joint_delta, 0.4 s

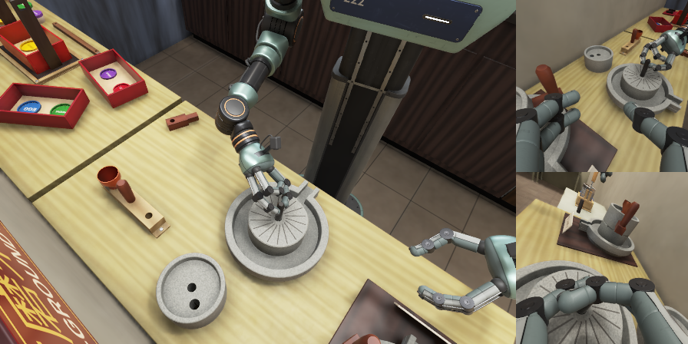R joints -30 5 113 76 -54 -26, 374 -73 926, 54 78 -32, 80 -34 50, 0, tips 0 -17 137, 12 -22 98, -12 7 145. L joints -11 41 114 92 -64 26, 430 194 1013, 29 -81 -50, -94 -34 0, 50, tips 0 34 146, 12 -33 147, -12 -33 147. Torso joints 811. Base. Camera 691 -1 1491, -54 -22 -81, -42 91 4

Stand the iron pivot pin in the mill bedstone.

R504499481505501486501t500506498i500500500m500485492 L502499499499498501499t500501500i500500500m500500500
